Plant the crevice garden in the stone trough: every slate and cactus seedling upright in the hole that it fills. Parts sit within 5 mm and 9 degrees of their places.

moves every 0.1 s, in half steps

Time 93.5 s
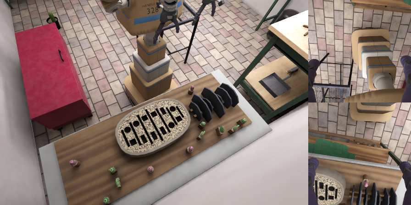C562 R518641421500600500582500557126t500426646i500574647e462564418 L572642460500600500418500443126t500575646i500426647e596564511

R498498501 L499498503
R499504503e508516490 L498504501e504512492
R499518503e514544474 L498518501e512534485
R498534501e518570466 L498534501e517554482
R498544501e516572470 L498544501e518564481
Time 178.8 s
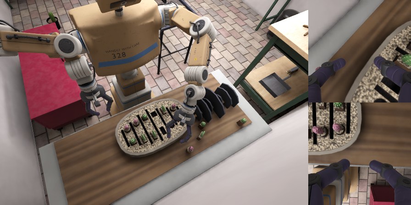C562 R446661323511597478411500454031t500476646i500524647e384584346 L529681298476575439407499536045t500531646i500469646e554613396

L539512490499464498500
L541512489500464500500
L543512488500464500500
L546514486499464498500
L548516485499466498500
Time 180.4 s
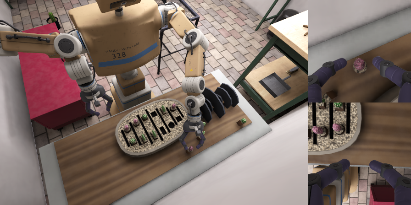C562 R446661323511597478411500454031t500476646i500524647e384584346 L549693291505576435400500491040t500528646i500472646e547624391

L499554503t500501501i500499501
L501542504t500501500i500499500
L501526504t500501500i500499500
L502508506499500498500
hold
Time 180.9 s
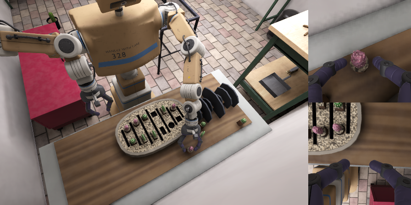C562 R446661323511597478411500454031t500476646i500524647e384584346 L549704290506576435400500491040t500529646i500472646e547631390

L501496504
hold
hold
Lt500495500i500504500
hold
Lt500495500i500504500
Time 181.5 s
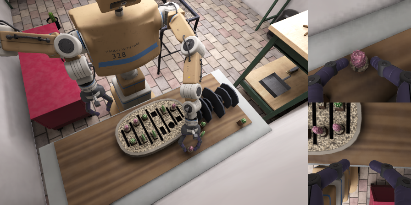C562 R446661323511597478411500454031t500476646i500524647e384584346 L549703290506575435400500491033t500525646i500475646e547631390

Lt500495500i500504500
Lt500495500i500504500
Lt500495500i500504500
Lt500499500i500501500
Lt500498499i500505499
L501492504
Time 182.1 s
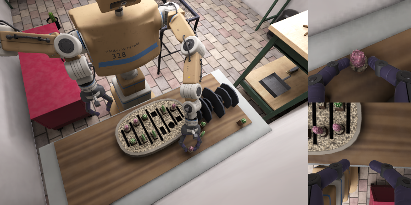C562 R446661323511597478411500454031t500476646i500524647e384584346 L549703290506575435400500491026t500521646i500478647e547631390

L499470506t500496499i500506499
L498444508
L487422523500494500500e512448511
L472418541501486502500i500505498
L455434562501476502500
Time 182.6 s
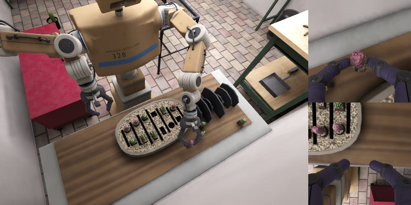C562 R446661323511597478411500454031t500476646i500524647e384584346 L545687296510575435401500484025t500520646i500479647e550620393

L443458577500470500500
L437478586502466499500
L437490586502466499500
L443496577500472500500
L453502563500478500500
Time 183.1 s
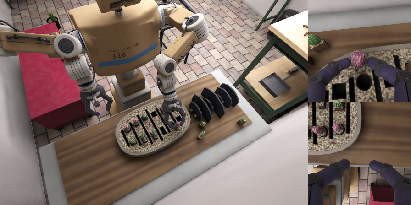C562 R446661323511597478411500454031t500476646i500524647e384584346 L531683315526575439408500460024t500520646i500479646e545609395

L468512546502486499500
L483516526502492499500
L493512514
hold
hold
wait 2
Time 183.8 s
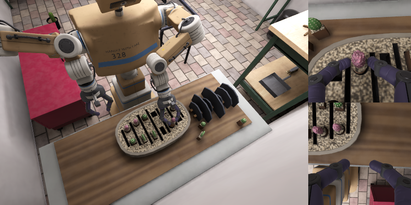C562 R446661323511597478411500454031t500476646i500524647e384584346 L526686321531575442411501454024t500520646i500479646e540609393

hold
L499498503
hold
L501498502
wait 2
L499506503501500502500
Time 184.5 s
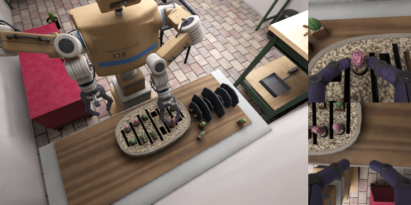C562 R446661323511597478411500454031t500476646i500524647e384584346 L526687321531576442411500454024t500520646i500479646e540610393

L499516503
L501522502
L502526503
L501526504
L499520503
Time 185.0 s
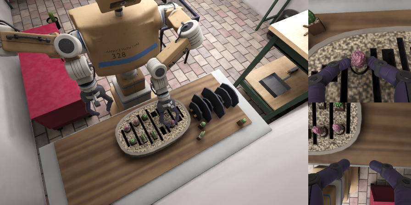C562 R446661323511597478411500454031t500476646i500524647e384584346 L526694321530576443411500454024t500520646i500479646e540614391

hold
L501502504
hold
hold
Li500503500
L501496502t500499500i500501500
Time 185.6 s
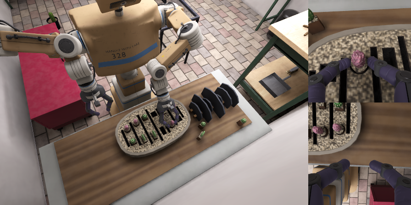C562 R446661323511597478411500454031t500476646i500524647e384584346 L526695321530576442411500454024t500520646i500479646e540615391

Lt500501500i500499500
Lt500504500i500497500
Lt500505500i500496500
Lt500503500
Lt500503500i500499500
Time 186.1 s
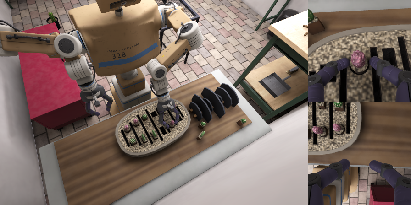C562 R446661323511597478411500454031t500476646i500524647e384584346 L526695320530576442411500454033t500525646i500475646e540615391

hold
L501492504i500499500
L501468504
L502440503
L507414507
L518404512501500502500
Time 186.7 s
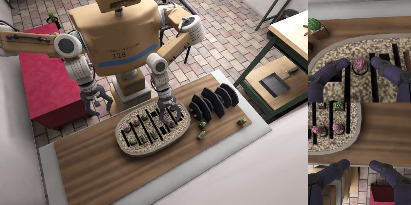C562 R446661323511597478411500454031t500476646i500524647e384584346 L527683321530576442411500454035t500526646i500474646e541608394

L541414525503500501500
L566436540503498501500
L582470551504498502500e573474548
L593496556506500501500e582490551
L593510556506500501500e581504552
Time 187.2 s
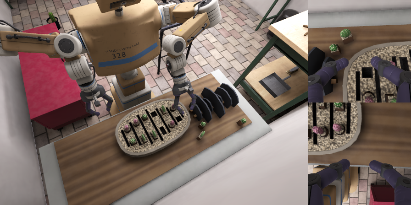C562 R446661323511597478411500454031t500476646i500524647e384584345 L544671331529578445411500454035t500526646i500474646e558598406

L593514556e577510554
L594514558504498499500
L591514557506498501500
L593516556506500501500
L593514556504500502500
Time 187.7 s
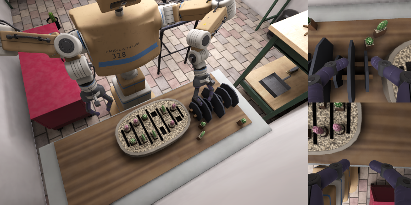C562 R446661323511597478411500454031t500476646i500524647e384584345 L567675344529580448412501453035t500526646i500474646e578602424

L593514556504498502500
L590514555504498499500
L591516557504498499500
L590514555503500501500e531528571
L578512549503500501500
